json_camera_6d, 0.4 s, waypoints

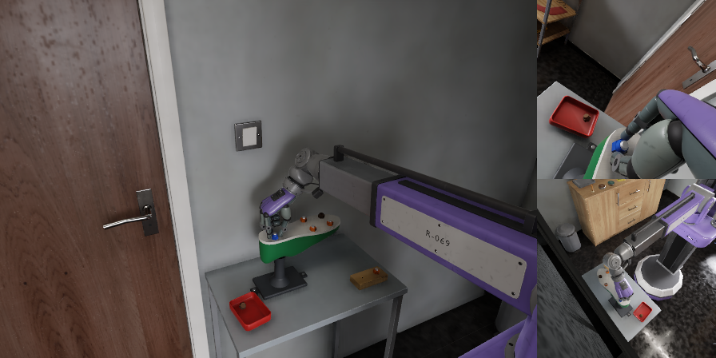R 19 158 996, 2 91 41, -95 15 -28, 3, tips 15 32 122, 16 64 123, 6 36 87, -8 31 78, -18 32 70. Base. Camera 755, -2 -91 -41
{"arm": {"position": [0.019, 0.158, 0.996], "rotation": [0.313, 0.384, -0.869, -0.949, 0.147, -0.278], "gripper": 0.003, "thumb": [0.015, 0.032, 0.122], "index": [0.016, 0.064, 0.123], "middle": [0.006, 0.036, 0.087], "ring": [-0.008, 0.031, 0.078], "little": [-0.018, 0.032, 0.070]}, "base": [0.000, 0.000, 0.000]}

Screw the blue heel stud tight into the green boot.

{"arm": {"position": [0.019, 0.158, 0.996], "rotation": [-0.048, 0.408, -0.912, -0.999, 0.004, 0.054], "gripper": 0.000, "thumb": [0.017, 0.050, 0.115], "index": [0.018, 0.048, 0.118], "middle": [0.006, 0.034, 0.083], "ring": [-0.008, 0.030, 0.074], "little": [-0.017, 0.031, 0.067]}, "base": [0.000, 0.000, 0.000]}
